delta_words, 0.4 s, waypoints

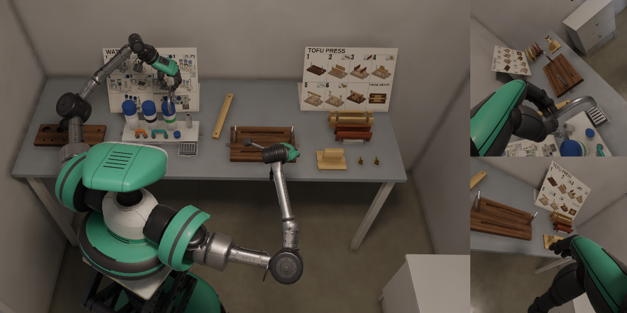R 167 1227 869, 0 100 0, 49 0 87, 96, tips 15 -12 123, 21 106 124, 4 106 125, -13 107 122, -28 104 102. L -239 1186 1208, -1 100 -1, -100 -1 3, 7, tips 16 -34 124, 24 -57 125, 7 -56 125, -10 -43 56, -22 -42 51. Base. Camera 1533, 1 80 59, 100 -1 0

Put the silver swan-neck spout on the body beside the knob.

R right 0 tipaway 0t500500500i500500500m500500500r500500500 L right 46 down 80 away 22 tipaway 0 close 7t501486495i499506498m499507496r500500500l500500500 B500500500
